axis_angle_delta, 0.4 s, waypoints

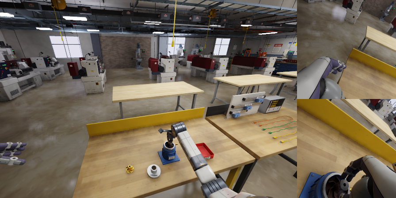R 565 -556 1017, 0 0 -100, 83 -56 0, 29, tips 15 25 124, 24 68 125, 7 69 125, -10 41 63, -22 40 56. L 612 144 1314, 9 -81 -59, -97 -20 14, 96, tips 15 12 123, 21 -106 124, 4 -106 125, -13 -107 122, -28 -104 102. Base. Camera 125 -53 1643, 75 -53 -40, -57 -82 0

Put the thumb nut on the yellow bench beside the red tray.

right position: 0.1 0.0 0.0; rotation: 0.00 0.00 -1.00 53.4; gripper: 2.8; thumb: 0.0 0.0 0.0; index: 0.0 -0.1 0.0; middle: 0.0 0.0 0.0; ring: 0.0 0.0 0.3; little: 0.1 -0.1 0.3
left position: 0.0 0.0 0.0
base: 0.0 0.0 0.0
